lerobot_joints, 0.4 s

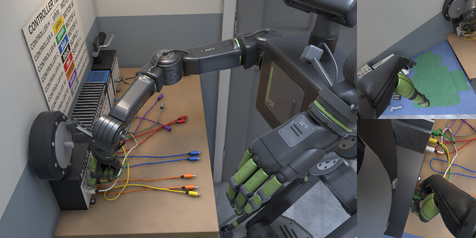R joints 87 6 -94 57 -107 86 -5, 632 -38 906, 50 35 -79, -31 -78 -54, 1, tips 16 35 105, 19 57 108, 7 45 63, -10 43 56, -22 42 50. L joints 23 119 18 118 116 -79 34, 327 334 1232, 0 0 -100, -100 0 0, 96, tips 15 12 123, 21 -106 124, 4 -106 125, -13 -107 122, -28 -104 102. Torso joints 401. Base. Camera 540 620 1634, -19 -76 -63, -96 26 -2
{"right_j1.pos": 86.7, "right_j2.pos": 6.0, "right_j3.pos": -93.6, "right_j4.pos": 56.6, "right_j5.pos": -106.8, "right_j6.pos": 85.7, "right_j7.pos": -5.2, "right_grip.pos": 1, "right_thumb_x.pos": 16.0, "right_thumb_y.pos": 35.1, "right_thumb_z.pos": 105.5, "right_index_x.pos": 18.6, "right_index_y.pos": 56.9, "right_index_z.pos": 107.9, "right_middle_x.pos": 6.7, "right_middle_y.pos": 45.1, "right_middle_z.pos": 62.5, "right_ring_x.pos": -9.8, "right_ring_y.pos": 43.2, "right_ring_z.pos": 55.9, "right_little_x.pos": -22.4, "right_little_y.pos": 41.7, "right_little_z.pos": 50.3, "left_j1.pos": 22.8, "left_j2.pos": 119.4, "left_j3.pos": 18.4, "left_j4.pos": 117.8, "left_j5.pos": 116.5, "left_j6.pos": -78.9, "left_j7.pos": 33.7, "left_grip.pos": 100, "left_thumb_x.pos": 15.0, "left_thumb_y.pos": 12.0, "left_thumb_z.pos": 123.1, "left_index_x.pos": 21.1, "left_index_y.pos": -105.7, "left_index_z.pos": 124.2, "left_middle_x.pos": 4.0, "left_middle_y.pos": -106.2, "left_middle_z.pos": 125.3, "left_ring_x.pos": -12.6, "left_ring_y.pos": -106.9, "left_ring_z.pos": 121.5, "left_little_x.pos": -28.2, "left_little_y.pos": -104.4, "left_little_z.pos": 102.2, "t1.pos": 401.0, "forward.pos": 0.0, "left.pos": 0.0, "turn_left.pos": 0.0}

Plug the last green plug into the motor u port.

{"right_j1.pos": 86.6, "right_j2.pos": 4.2, "right_j3.pos": -93.4, "right_j4.pos": 51.8, "right_j5.pos": -106.5, "right_j6.pos": 85.5, "right_j7.pos": -7.5, "right_grip.pos": 0, "right_thumb_x.pos": 20.6, "right_thumb_y.pos": 54.0, "right_thumb_z.pos": 94.3, "right_index_x.pos": 22.5, "right_index_y.pos": 37.2, "right_index_z.pos": 94.7, "right_middle_x.pos": 6.8, "right_middle_y.pos": 45.1, "right_middle_z.pos": 62.6, "right_ring_x.pos": -9.9, "right_ring_y.pos": 43.2, "right_ring_z.pos": 56.0, "right_little_x.pos": -21.6, "right_little_y.pos": 42.1, "right_little_z.pos": 50.7, "left_j1.pos": 22.4, "left_j2.pos": 119.5, "left_j3.pos": 18.4, "left_j4.pos": 117.6, "left_j5.pos": 116.4, "left_j6.pos": -78.7, "left_j7.pos": 33.6, "left_grip.pos": 100, "left_thumb_x.pos": 15.0, "left_thumb_y.pos": 11.9, "left_thumb_z.pos": 123.1, "left_index_x.pos": 21.1, "left_index_y.pos": -105.6, "left_index_z.pos": 124.2, "left_middle_x.pos": 4.0, "left_middle_y.pos": -106.2, "left_middle_z.pos": 125.3, "left_ring_x.pos": -12.6, "left_ring_y.pos": -106.9, "left_ring_z.pos": 121.5, "left_little_x.pos": -28.2, "left_little_y.pos": -104.3, "left_little_z.pos": 102.2, "t1.pos": 401.1, "forward.pos": 0.2, "left.pos": 0.0, "turn_left.pos": 0.0}
